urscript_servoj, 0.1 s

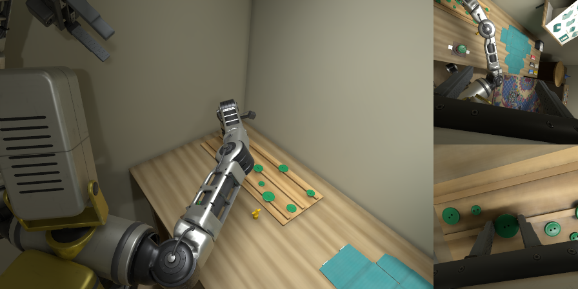R joints 103 13 -120 40 -74 76 62, 654 -217 32, 20 -16 -97, -62 -79 0, 42. L joints 157 7 -77 39 -25 102 -134, 226 -44 581, 1 -71 -70, -54 -60 59, 110. Torso joints 230. Base. Camera -181 -378 754, 73 22 -64, 29 -96 0
servoj([1.7928, 0.2277, -2.0970, 0.6935, -1.2992, 1.3254, 1.0853]) # right
rq_move(158) # right
servoj([2.7447, 0.1168, -1.3405, 0.6840, -0.4433, 1.7864, -2.3399]) # left
rq_move(0) # left
set_torso([0.230])
set_base([0.000, 0.000, 0.0000])

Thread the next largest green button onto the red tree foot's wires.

servoj([1.8287, 0.2417, -2.0886, 0.7200, -1.2960, 1.3495, 1.0729]) # right
rq_move(171) # right
servoj([2.7452, 0.1174, -1.3403, 0.6854, -0.4431, 1.7858, -2.3392]) # left
